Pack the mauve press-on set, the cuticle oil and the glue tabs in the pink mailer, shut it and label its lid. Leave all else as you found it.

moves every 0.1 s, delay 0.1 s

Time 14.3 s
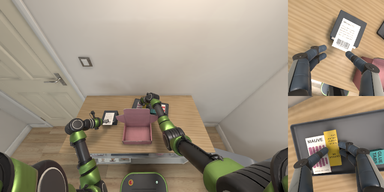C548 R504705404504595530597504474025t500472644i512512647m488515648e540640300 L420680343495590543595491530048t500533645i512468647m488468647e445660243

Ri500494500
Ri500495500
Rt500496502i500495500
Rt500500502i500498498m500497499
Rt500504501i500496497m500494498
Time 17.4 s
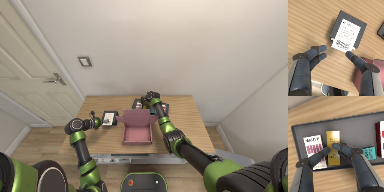C548 R508697398507596529597501475010t500478643i512497643m488512646e542644293 L420680341495590542595491530048t500533645i512468647m488468647e445660240

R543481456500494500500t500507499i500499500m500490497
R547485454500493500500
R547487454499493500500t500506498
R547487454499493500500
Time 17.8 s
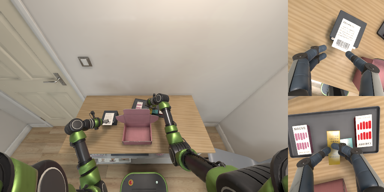C548 R522691384505595530598501482009t500478644i512497643m488512647e549652280 L420680342495590543595491530048t500533645i512468647m488468647e445660241

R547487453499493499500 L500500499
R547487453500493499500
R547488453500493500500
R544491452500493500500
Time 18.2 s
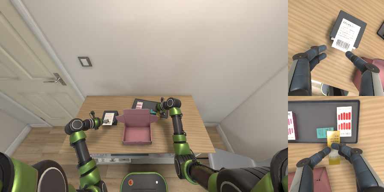C548 R537687369503595530599500490009t500478644i512497643m488512647e554657267 L419680342495590543595491530048t500533645i512468647m488468647e445660241

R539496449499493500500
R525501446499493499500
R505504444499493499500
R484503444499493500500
